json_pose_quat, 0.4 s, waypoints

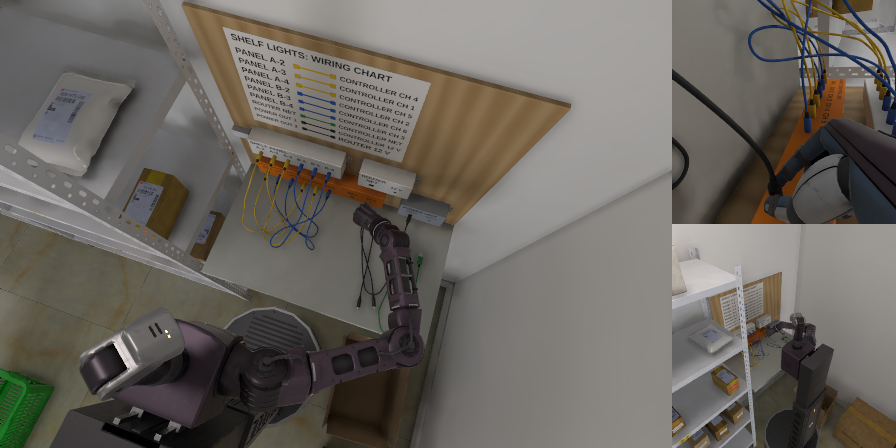R 577 -247 949, 68 0 -73, 0 100 0, 2, tips 11 29 104, 13 49 106, 6 37 57, -8 35 51, -18 34 46. Base. Camera 170 -274 1977, 31 10 -94, 31 -95 1
{"arm": {"position": [0.577, -0.247, 0.949], "rotation": [0.366, 0.002, 0.930, 0.000], "gripper": 0.002, "thumb": [0.011, 0.029, 0.104], "index": [0.013, 0.049, 0.106], "middle": [0.006, 0.037, 0.057], "ring": [-0.008, 0.035, 0.051], "little": [-0.018, 0.034, 0.046]}, "base": [0.000, 0.000, 0.000]}

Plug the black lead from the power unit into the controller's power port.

{"arm": {"position": [0.582, -0.249, 0.948], "rotation": [0.400, 0.028, 0.916, -0.013], "gripper": 0.000, "thumb": [0.012, 0.035, 0.102], "index": [0.014, 0.042, 0.104]}}
